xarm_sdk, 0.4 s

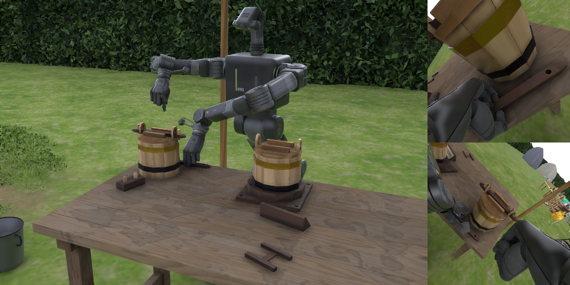R 422 -236 219, 0 0 -100, 89 45 0, 0, tips 22 44 80, 18 48 125, 6 44 75, -10 40 66, -22 39 60. L 465 -40 -4, -2 -1 -100, -97 -24 2, 8, tips 17 -29 107, 18 -61 108, 6 -43 74, -10 -40 66, -21 -39 60. Base. Camera 1708 1061 638, -75 -59 -31, -62 79 0
right.set_servo_cartesian([421.7, -235.6, 218.7, -179.9, 0.0, 116.5])
right.set_gripper_position(0)
right.move_thumb(21.5, 44.4, 80.2)
right.move_index(17.7, 48.1, 124.7)
right.move_middle(6.0, 44.0, 74.6)
right.move_ring(-10.3, 39.8, 66.4)
right.move_little(-22.5, 39.0, 59.7)
left.set_servo_cartesian([465.3, -39.6, -3.7, 178.9, -0.1, -76.0])
left.set_gripper_position(74)
left.move_thumb(17.0, -29.0, 106.7)
left.move_index(17.9, -61.3, 107.9)
left.move_middle(5.9, -43.3, 73.7)
left.move_ring(-10.0, -40.3, 65.9)
left.move_little(-21.3, -39.1, 59.6)
base.move(0.0, 0.0, 0.0)

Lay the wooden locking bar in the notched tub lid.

right.set_servo_cartesian([421.8, -235.7, 218.8, -179.9, 0.0, 116.5])
right.move_thumb(21.8, 44.5, 80.4)
right.move_index(17.2, 47.7, 124.5)
right.move_ring(-10.4, 39.6, 66.9)
right.move_little(-22.2, 38.6, 60.1)
left.set_servo_cartesian([458.8, -34.0, 21.7, 178.6, 0.0, -76.0])
left.set_gripper_position(0)
left.move_thumb(17.6, -37.3, 103.1)
left.move_index(19.0, -52.4, 103.6)
left.move_middle(6.0, -43.4, 68.5)
left.move_ring(-9.9, -40.2, 60.8)
left.move_little(-20.3, -39.1, 56.2)
base.move(0.1, 0.2, 0.0)
